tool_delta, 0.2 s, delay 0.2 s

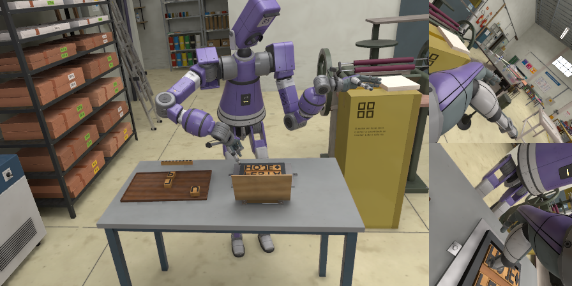R 54 742 1421, 40 92 -6, 13 1 99, 42, tips 15 7 124, 15 85 125, 7 45 68, -10 42 60. L 667 433 1424, 77 14 -62, -63 6 -77, 96, tips 15 12 123, 21 -106 124, 4 -106 125, -13 -107 122. Base. Camera 820, -4 42 91, 100 9 0

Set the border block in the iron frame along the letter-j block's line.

R509502495499502500512t500492500i500510500m500499505r500499505 L500500500 B500500500
